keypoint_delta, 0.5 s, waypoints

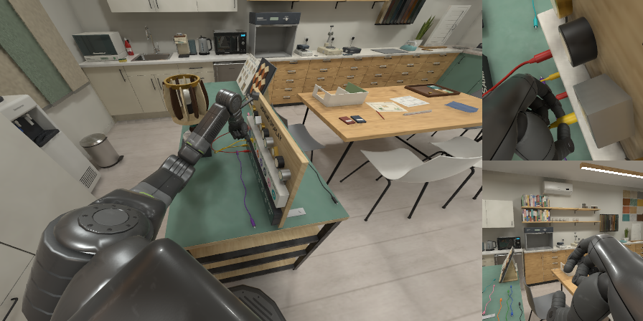R 496 157 50, -43 49 76, 44 -62 65, 15, tips 17 25 107, 17 68 108, 6 43 75, -10 40 66, -22 39 60. L 32 444 584, 42 85 -32, 19 -43 -88, 1, tips 17 -35 106, 19 -56 108, 6 -45 63, -10 -43 55, -22 -42 51. Base. Head 35 44. Camera 609, 0 69 72, 100 0 0

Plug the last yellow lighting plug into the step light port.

R500500500502497503498503497t500500500i500500500m500500501r500500500l500500499 L500500500503493487497506514t500513501i499487499m500501505r501503503l500501501 B500500500 E500500
